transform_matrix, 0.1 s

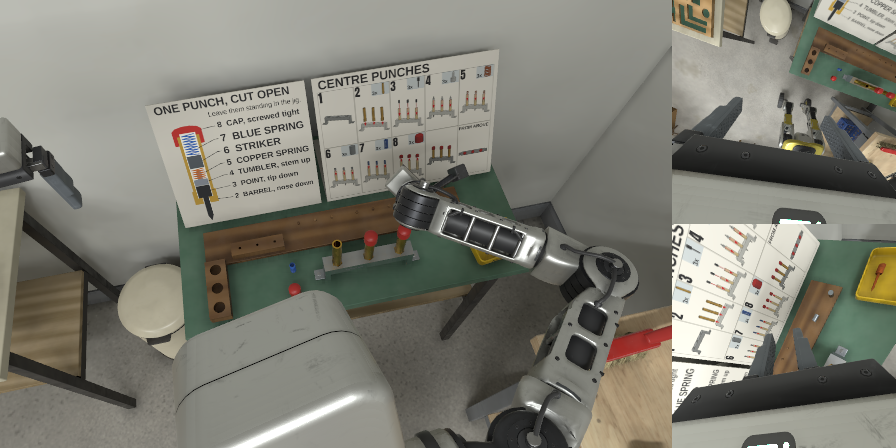R 539 -319 202, 56 -35 -75, -78 -51 -36, 26. L 472 254 540, 0 0 -100, 0 -100 0, 110. Base. Camera 102 -10 1024, 44 -14 -89, -31 -95 0
right matrix: 0.256 -0.785 0.565 0.539 -0.790 -0.507 -0.345 -0.319 0.557 -0.358 -0.750 0.202; gripper: 0.026
left matrix: 1.000 0.001 0.001 0.472 0.001 -1.000 0.000 0.254 0.001 0.000 -1.000 0.540; gripper: 0.110
base: 0.000 0.000 0.000

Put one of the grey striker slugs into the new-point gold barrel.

right matrix: 0.213 -0.861 0.462 0.549 -0.866 -0.385 -0.319 -0.348 0.452 -0.332 -0.828 0.200
